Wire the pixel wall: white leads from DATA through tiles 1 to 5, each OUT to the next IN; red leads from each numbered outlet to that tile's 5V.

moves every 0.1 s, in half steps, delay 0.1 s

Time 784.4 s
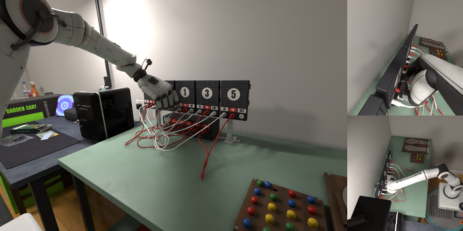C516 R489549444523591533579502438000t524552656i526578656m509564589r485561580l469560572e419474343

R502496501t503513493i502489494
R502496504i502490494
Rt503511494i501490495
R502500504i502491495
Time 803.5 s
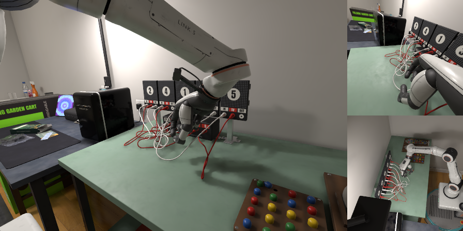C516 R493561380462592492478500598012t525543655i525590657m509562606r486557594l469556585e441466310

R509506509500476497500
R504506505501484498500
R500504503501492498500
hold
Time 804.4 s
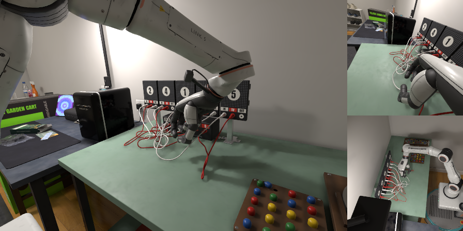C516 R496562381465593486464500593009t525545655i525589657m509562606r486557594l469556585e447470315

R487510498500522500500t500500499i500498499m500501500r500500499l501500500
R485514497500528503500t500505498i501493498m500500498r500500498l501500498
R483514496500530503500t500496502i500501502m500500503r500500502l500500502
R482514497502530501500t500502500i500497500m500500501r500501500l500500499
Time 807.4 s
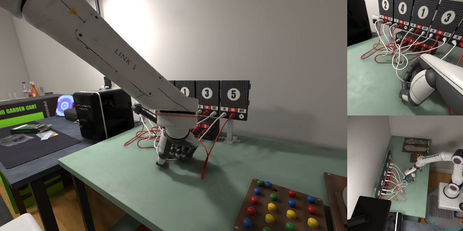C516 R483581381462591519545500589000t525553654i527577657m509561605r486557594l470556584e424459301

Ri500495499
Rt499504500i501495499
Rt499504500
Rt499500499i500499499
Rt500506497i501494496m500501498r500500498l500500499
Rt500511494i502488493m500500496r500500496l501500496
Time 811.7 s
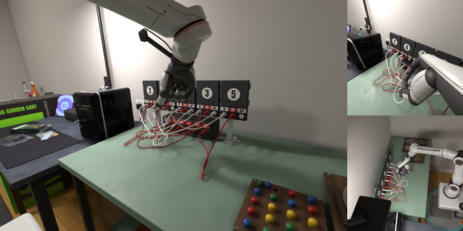C516 R483536397455589513528500596000t525555655i526574657m509564589r485561579l469559572e420458301

hold
R497492500502498501500
R498480499500494503500
R501468498500492503500
R501462498500492503500
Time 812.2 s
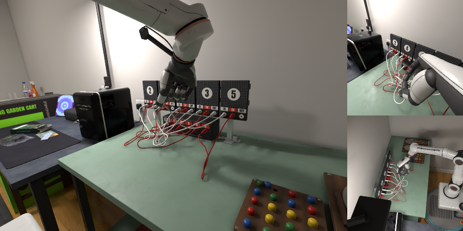C516 R483533397454588512526500597000t525555655i526574657m509564589r485561579l469559572e421459301

R501456498500492503500
R501456498499490504500
R501456498501490506500t501508496
R501456498501490506500t501510495i502490494
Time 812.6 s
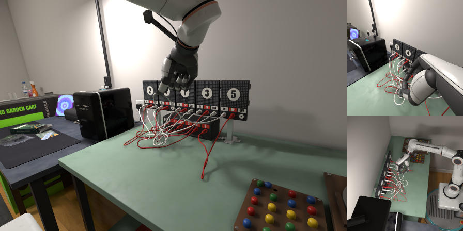C516 R484524396452587509520500598000t525555655i526574657m509564589r485561579l469559572e423459303

R500458497501490506500t501511494i502489493
R500458497502492504500t501510495i502490494
R500466497500492503500t501511494i502489493
R498476499500494503500t501510495i502490494
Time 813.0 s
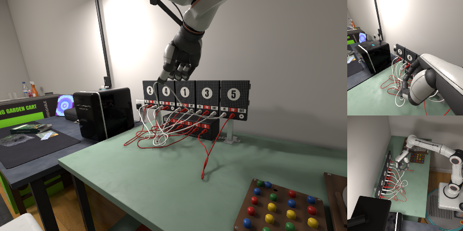C516 R484515396449586507514500599000t525555655i526574657m509564589r485561579l469559572e427460305

R497488500t501511494i502489493
Rt500507497i501493496
hold
hold
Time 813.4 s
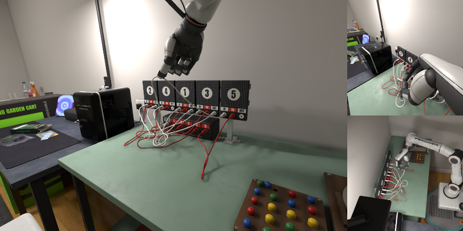C516 R485510395448585506511499599000t525555655i526574657m509564589r485561579l469559572e428461305

Rt500508496
hold
R494502501
hold
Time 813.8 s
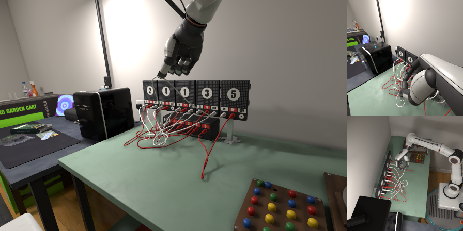C516 R485510395447585506511499599000t525555655i526574657m509564589r485561579l469559572e428461305

hold
hold
R500496497
R503490492500500497500
R508482489499500494500
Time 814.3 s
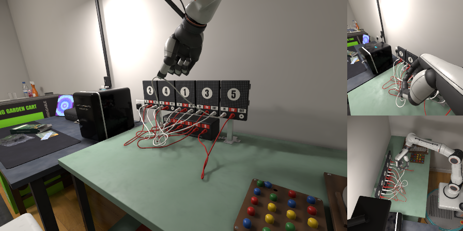C516 R485510395447585506511499599000t525555655i526574657m509564589r485561579l469559572e428461305

R511478488497500493500
R511476488497500493500
R510476485499500494500
R510478485500500493500
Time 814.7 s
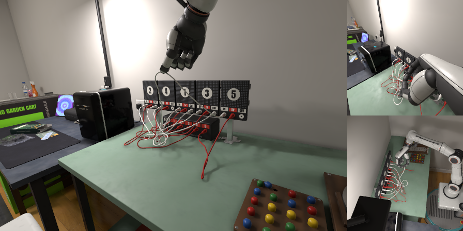C516 R488505393451587505511500599000t525555655i526574657m509564589r485561579l469559572e428461305

R512478487500500493500
R510476485497500493500
R509476487497500493500t501509496i502491495
R507480490t501511495i502489494
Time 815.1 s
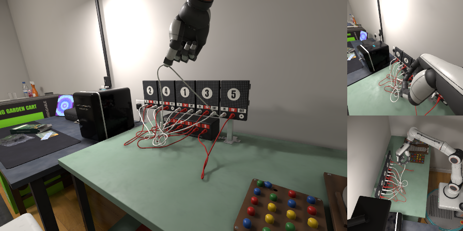C516 R491500389455589505511500599000t525555655i526574657m509564589r485561579l469559572e429461305

R503486492500500497500t501512494i502488493
Rt501514492i503486491
R494496498t502515491i504485490
Rt502516491i504484490
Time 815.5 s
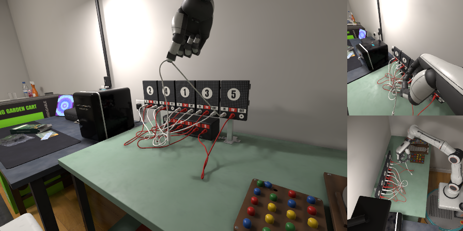C516 R494498388458591504511500599000t525556655i526574658m509564589r485561579l469559572e429461305

hold
hold
hold
hold
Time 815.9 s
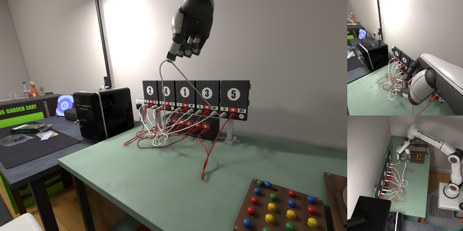C516 R494498388458590504511501599000t525557655i526574658m509564589r485561579l469559572e429461305

hold
hold
hold
hold
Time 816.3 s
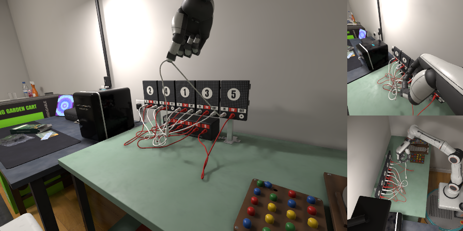C516 R494498388458590504511501599000t525557655i526574658m509564589r485561579l469559572e429461305

hold
hold
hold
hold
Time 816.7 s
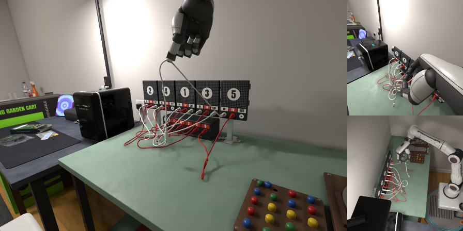C516 R494498388458590504511501599000t525557655i526574658m509564589r485561579l469559572e429461305

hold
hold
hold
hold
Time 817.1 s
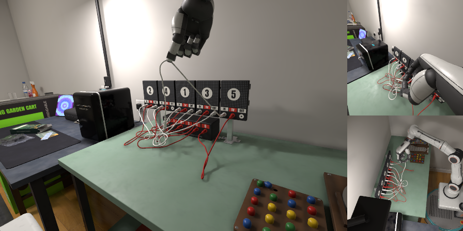C516 R494498388458590504511501599000t525557655i526574658m509564589r485561579l469559572e429461305

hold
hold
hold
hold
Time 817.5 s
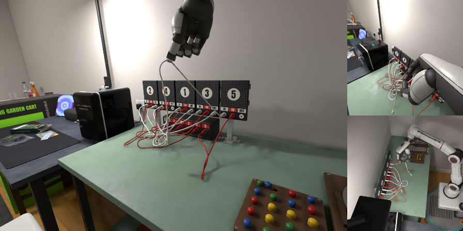C516 R494498388458590504511501599000t525557655i526574658m509564589r485561579l469559572e429461305

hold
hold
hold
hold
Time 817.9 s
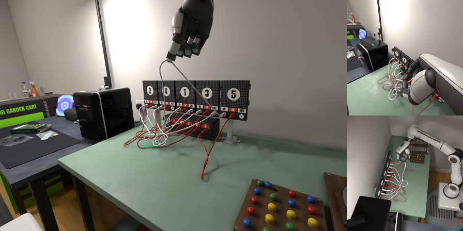C516 R494498388458590504511501599000t525557655i526574658m509564589r485561579l469559572e429461305

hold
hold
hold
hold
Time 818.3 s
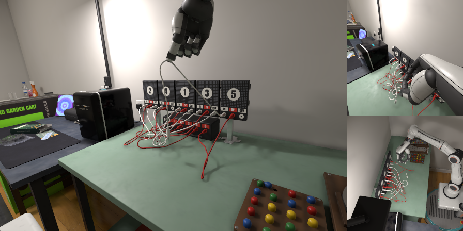C516 R494498388458590504511501599000t525557655i526574658m509564589r485561579l469559572e429461305

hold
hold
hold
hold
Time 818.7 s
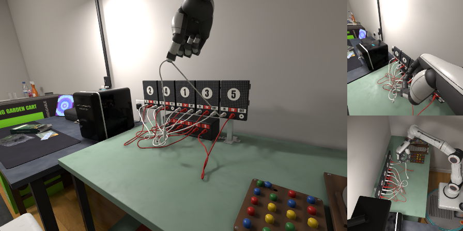C516 R494498388458590504511501599000t525557655i526574658m509564589r485561579l469559572e429461305

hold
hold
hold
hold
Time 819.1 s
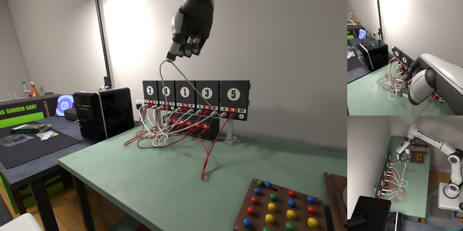C516 R494498388458590504511501599000t525557655i526574658m509564589r485561579l469559572e429461305

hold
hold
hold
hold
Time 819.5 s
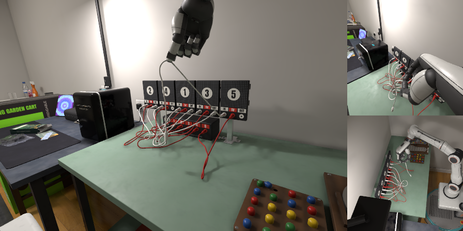C516 R494498388458590504511501599000t525557655i526574658m509564589r485561579l469559572e429461305

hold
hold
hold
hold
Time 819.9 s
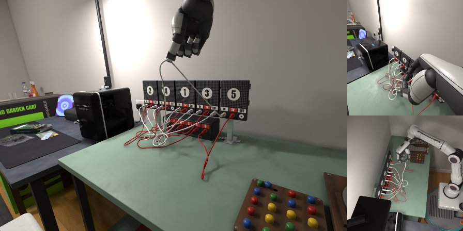C516 R494498388458590504511501599000t525557656i526574658m509564589r485561579l469559572e429461305

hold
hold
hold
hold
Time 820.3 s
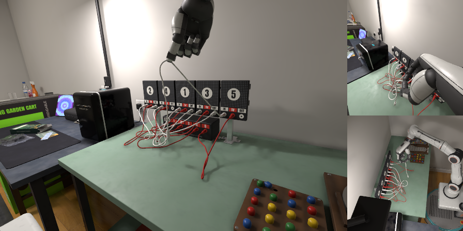C516 R494498388458590504511501599000t525557656i526574658m509564589r485561579l469559572e429461305

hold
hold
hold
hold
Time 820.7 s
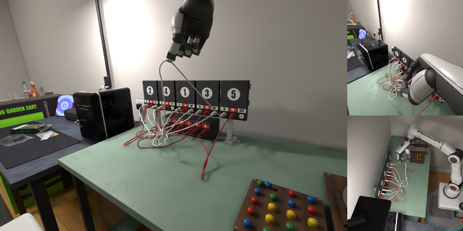C516 R494498388458590504511501599000t525557656i526574658m509564589r485561579l469559572e429461305

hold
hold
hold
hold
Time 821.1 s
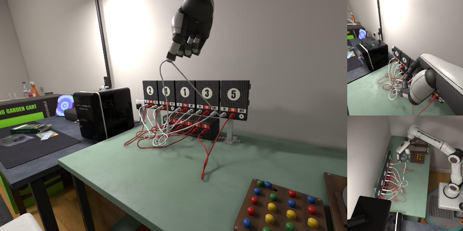C516 R494498388458590504511501599000t525557656i526574658m509564589r485561579l469559572e429461305

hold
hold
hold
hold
